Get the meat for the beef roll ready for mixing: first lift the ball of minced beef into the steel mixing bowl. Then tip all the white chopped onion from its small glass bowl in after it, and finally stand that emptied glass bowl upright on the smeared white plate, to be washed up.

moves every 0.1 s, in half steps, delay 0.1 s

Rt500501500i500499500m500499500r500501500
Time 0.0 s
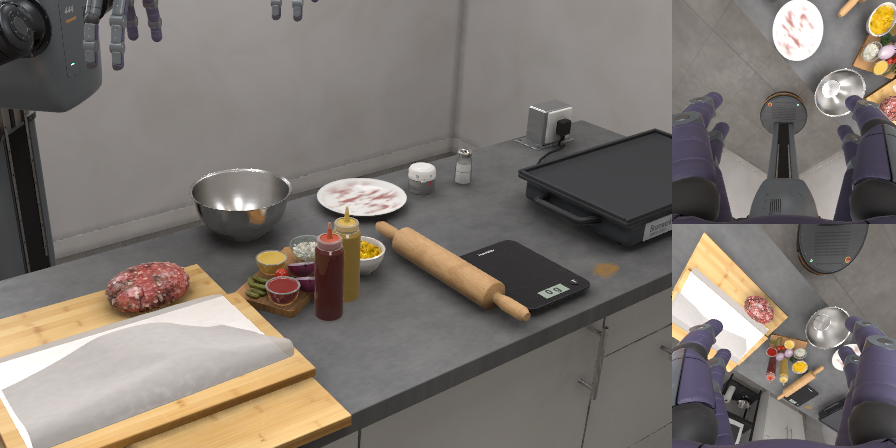C526 R412593619500600500519500598151t522413676i522587676m478587676r478413676e309554616 L481597716500600500481500402151t522588676i522412676m478412676r478588676e425550805

R501512495500496500500t500503501i500496501m500496501r500504501 L499500505
R503532486500488500500t500509503i500486504m500486504r500514504 L498500513
R506556475500480500500t500503501i500495502m500495502r500505502 L500500519
R507578465501474502500t500508502i500488503m500488503r500512503 L497500523
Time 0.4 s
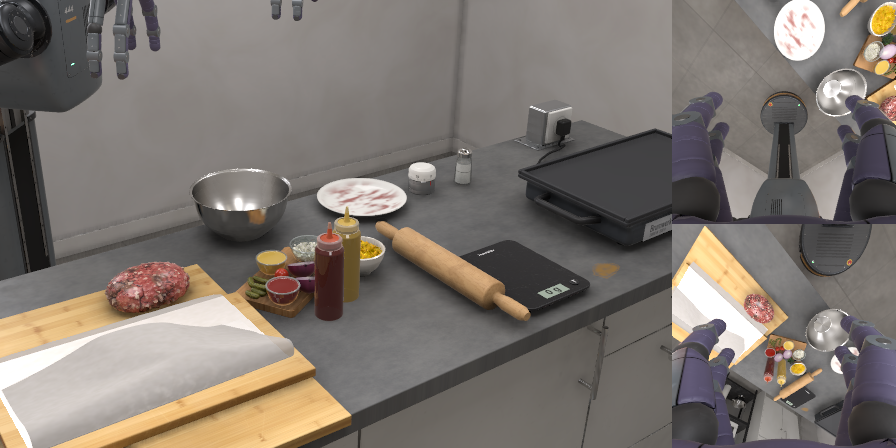C526 R413598617500600500513500599142t522418678i522579678m478579678r478421678e309556615 L481597718500600500481500402151t522588676i522412676m478412676r478588676e425550806

R508590460501470502500t500498499i500502499m500502499r500498499 L498500527
R509594457500470500500t500503501i500494501m500494501r500506501 L498498532
R507594461500470500500t500494498i500510497m500510497r500490497 L500498538
R507594465500472500500t500495498i500509497m500509497r500491497 L499498540
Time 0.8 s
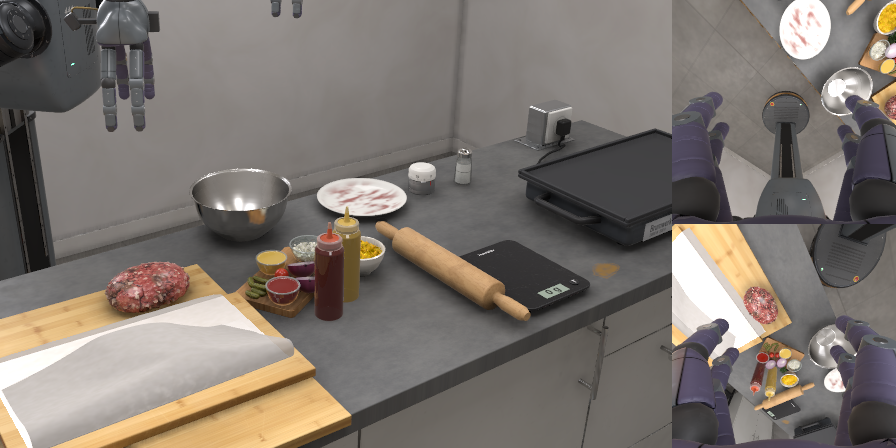C526 R414618608499600501490499599136t522420678i522575679m478575679r478425679e310565608 L481597725500600500481500402151t522588676i522412676m478412676r478588676e424550812

R509594464498472501500 L497500542
R509596464498472501500 L497500542
R507596465498474501500 L499500540e487498533
R507596465500476500500 L498500539e486498532
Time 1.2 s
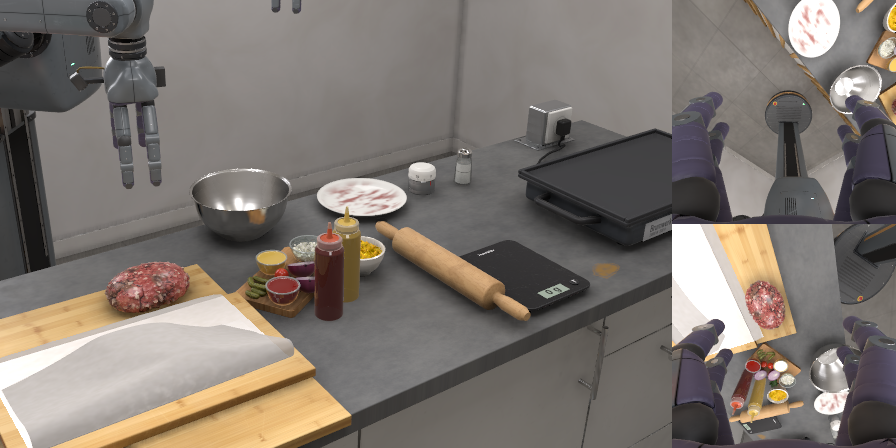C526 R416640600498600501469498595151t522415676i522585676m478585676r478415676e311573604 L480597734500600500481500402151t522588676i522412676m478412676r478588676e422551820

R505594466500476500500 L498498539e488502531
R505594469498476501500 L497500537
R507586473498478501500 L497500534
R507574477500482500500 L500500531
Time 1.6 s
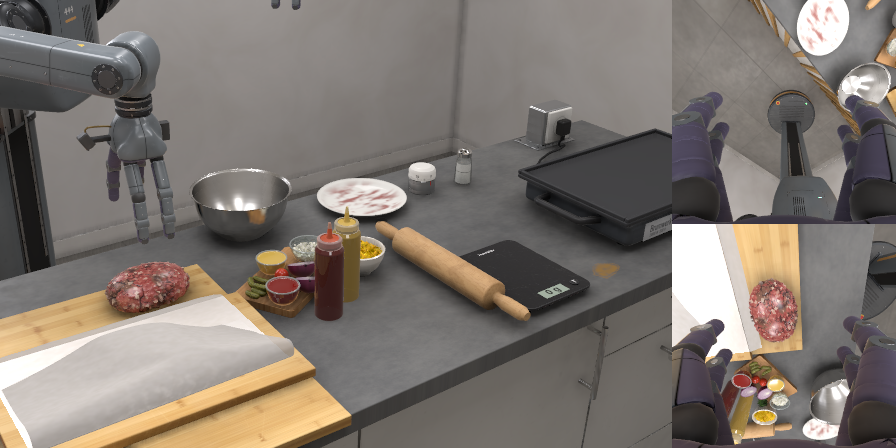C526 R417661593496600501452498587151t522415676i522585676m478585676r478415676e314580600 L480597742500600500481500402151t522588676i522412676m478412676r478588676e420551826

R503558482499486498500 L498500524
R502540487499490498500 L498500520
R500522493 L497498514
hold
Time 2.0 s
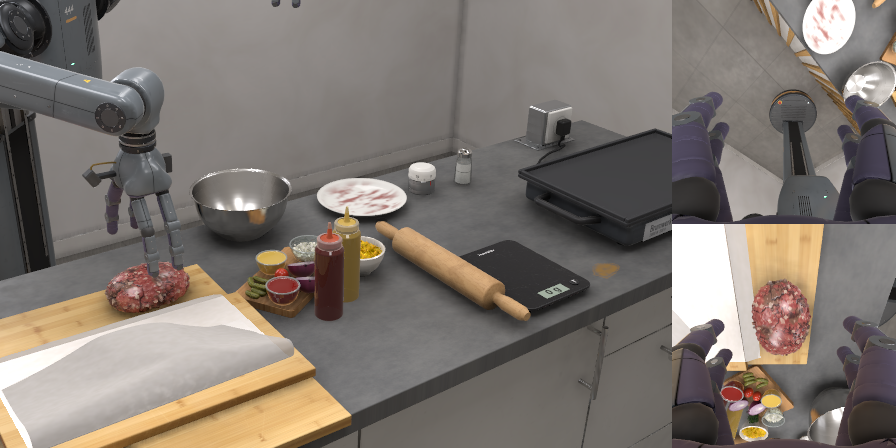C526 R418672589497600501443497582151t522415676i522585676m478585676r478415676e317584598 L480597747500600500481500402151t522588676i522412676m478412676r478588676e418552831

L501500502
hold
Rt500501500
R500514500500498500500t500510500i500491500m500491500r500509500
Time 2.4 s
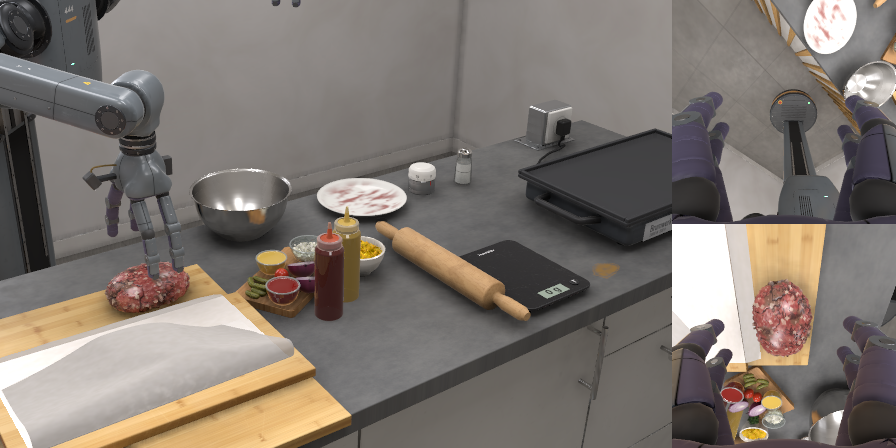C526 R419673589497600500443498582151t522415676i522585676m478585676r478415676e317585598 L480597747500600500481500402151t522588676i522412676m478412676r478588676e418552831

R502534499t500512500i500488500m500488500r500512500
R502556499t500510500i500489500m500489500r500511500
R501568497t500506500i500489500m500489500r500511500
R499564498497500499500t500504500i500489500m500489500r500511500
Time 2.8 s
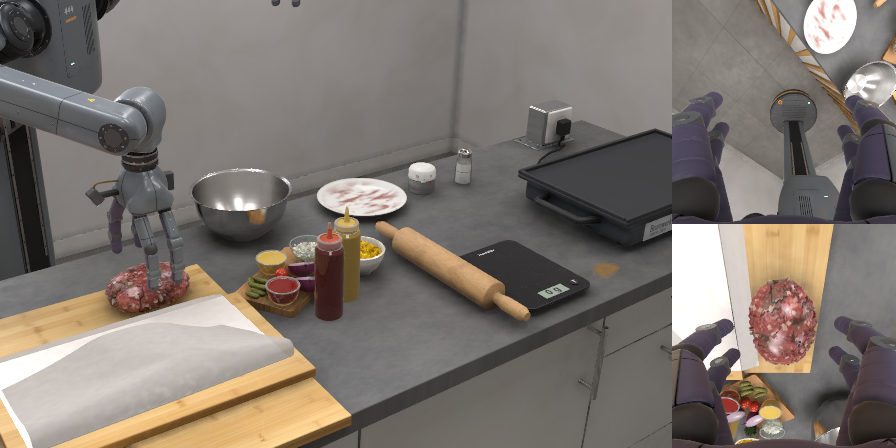C526 R419682589497600501443498582126t522427676i522572676m478572676r478428676e319587597 L480597747500600500481500402151t522588676i522412676m478412676r478588676e418552831

R500550500t500505500i500489500m500489500r500511500
R498530501t500507500i500489500m500489500r500511500
R499516503t500508500i500489500m500489500r500511500
R500510500t500508500i500489500m500489500r500511500
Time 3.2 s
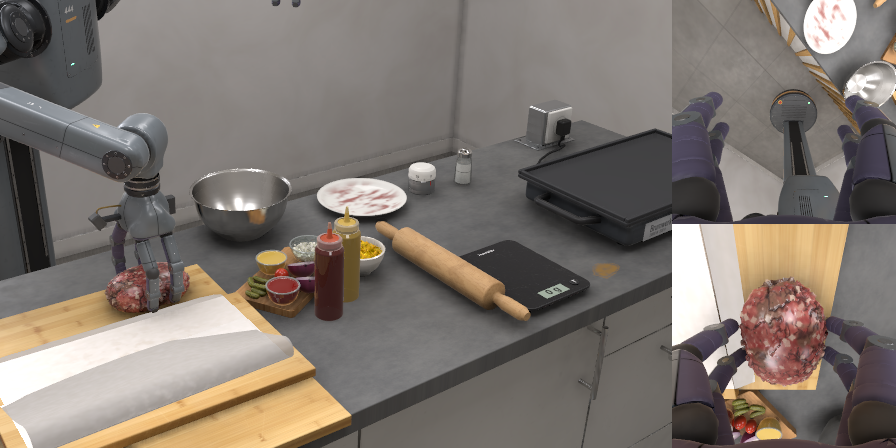C526 R419691589497600500443498582106t522435676i522560676m478560676r478441676e320591596 L480597747500600500481500402151t522588676i522412676m478412676r478588676e418552831

R502510499500500500500t500509500i500488500m500488500r500511500
R501510497t500509500i500499500m500488500r500511500
R501508497t500510500i500501500m500501500r500499500
R499508498t500501500i500496500m500497500r500502500
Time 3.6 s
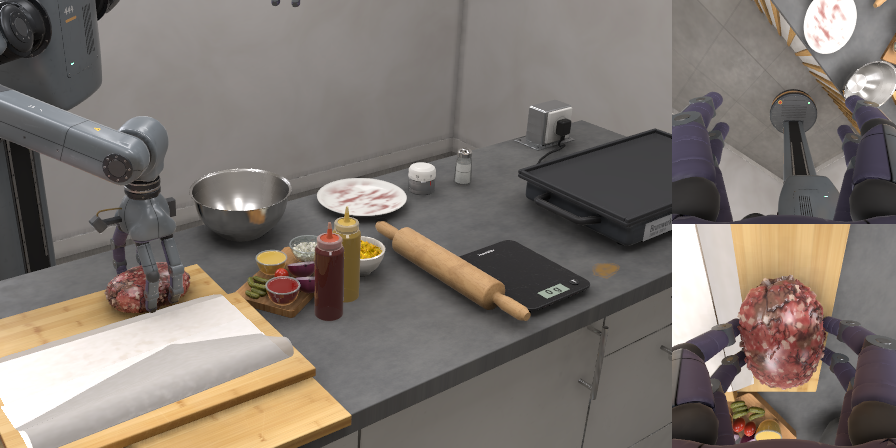C526 R419692589497600500443498582096t522442676i522557676m478555676r478447676e321592596 L480597747500600500481500402151t522588676i522412676m478412676r478588676e418552831

Rt500503500i500489500m500491500r500508499
R500504500t500506500i500483500m500484500r500514499
Rt500509500i500483500m500484499r500515499
Rt500509500i500484499m500484499r500514499
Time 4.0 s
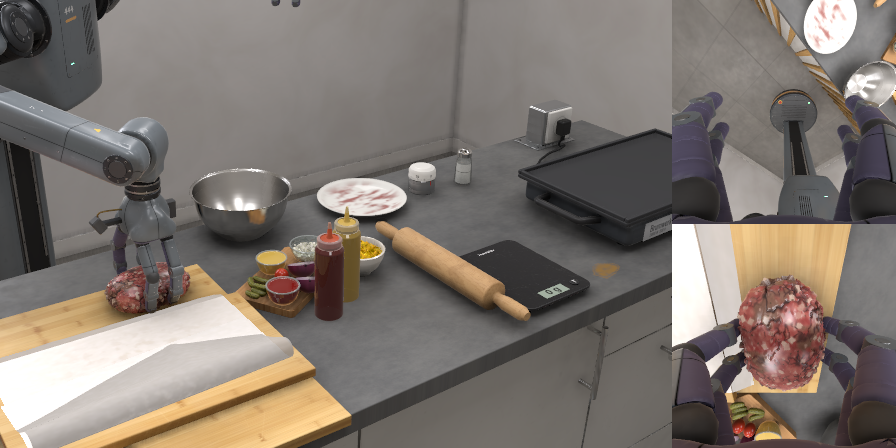C526 R419693589497600500442498582091t522443676i522554676m478553676r478450676e321592596 L480597748500600500481500402151t522588676i522412676m478412676r478588676e418552831

Rt500510500i500485499m500485499r500514499
Ri500485499m500485499
Rt500510499i500485499r500514499
Ri500485499m500486499
Rt500510499m500486498r500514498
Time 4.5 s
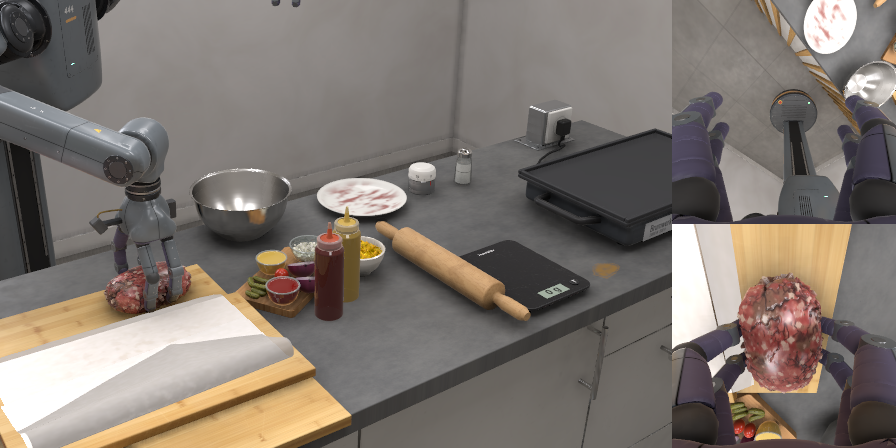C526 R419693589497600500442498582080t522448676i522548676m478547676r478455676e321593596 L480597747500600500481500402151t522588676i522412676m478412676r478588676e418552831

Rt500510499i500485498m500485498r500514498
Ri500485498
Rt500510499i500485498m500485498r500513498
Rr500513498
Rt500510499i500486498r500513498
Rt500509500i500487499m500488499r500512499
Rt500507500i500490499m500491499r500509499
Rt500505500i500492500m500493500r500506500
R500490500t500504500i500494500m500494500r500505500
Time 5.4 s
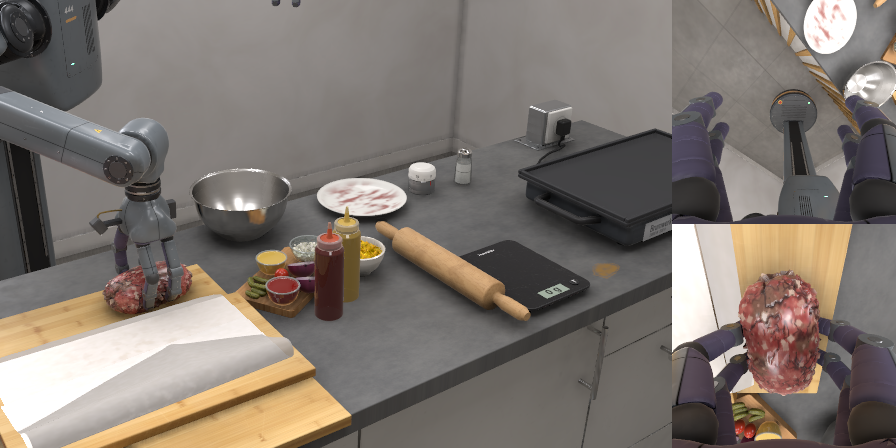C526 R419693589497600500443498582071t522453676i522543675m478542675r478459676e321593596 L480597747500600500481500402151t522588676i522412676m478412676r478588676e418552831

R500474500t500503500i500495500m500495500r500504500
R500450500t500503500i500495500m500496500r500504500
R500424500t500502500i500496500
R501402509m500496499r500504499
